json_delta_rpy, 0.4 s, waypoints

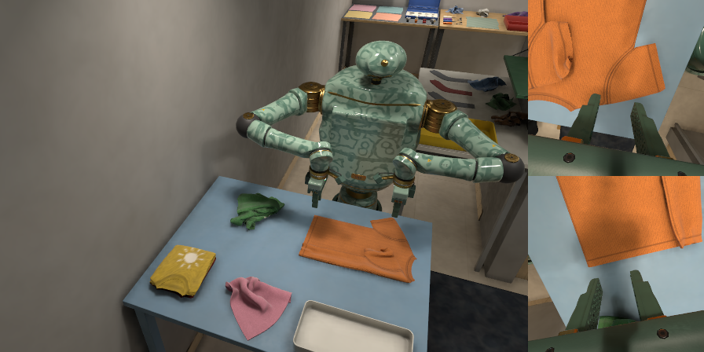R 393 -115 134, 0 0 -100, 100 -1 0, 35. L 344 163 135, 0 0 -100, -100 0 0, 38. Base. Camera 1478 109 1072, -74 -30 -60, -36 93 -2

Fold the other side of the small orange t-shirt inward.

{"right": {"position": {"x": -26.0, "y": 1.3, "z": -42.8}, "rotation": {"roll": -0.2, "pitch": -0.1, "yaw": 0.0}, "grip": 0.30}, "left": {"position": {"x": -35.8, "y": 0.5, "z": -43.0}, "rotation": {"roll": 0.1, "pitch": 0.1, "yaw": 0.0}}, "base": {"forward": 0.1, "left": 0.0, "turn_left": 0.0}}
